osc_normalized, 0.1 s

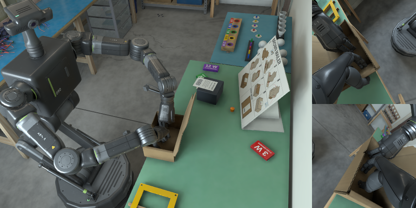R 553 -29 819, 14 2 -99, -6 100 1, 30, tips 15 24 124, 24 70 126, 6 69 126, -10 40 66, -21 40 59. L 537 108 835, -2 40 -92, -6 92 40, 32, tips 15 -24 123, 23 -70 125, 6 -72 125, -10 -40 61, -21 -40 55. Base. Camera 873 -703 1825, -30 64 -70, 94 34 -9

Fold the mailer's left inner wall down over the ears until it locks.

[0.000, 0.000, 0.000, 0.000, 0.000, 0.000, 0.23, 0.000, 0.000, 0.000, 0.000, 0.000, 0.000, 0.000, 0.000, 0.000, 0.000, 0.000, 0.000, 0.000, 0.000, 0.000, 0.000, 0.000, 0.000, 0.004, 0.000, 0.000, 1.00, 0.014, -0.070, -0.047, -0.005, 0.045, -0.019, -0.006, 0.038, -0.020, 0.000, -0.001, -0.009, 0.000, 0.000, 0.000, 0.000, 0.000, 0.000]
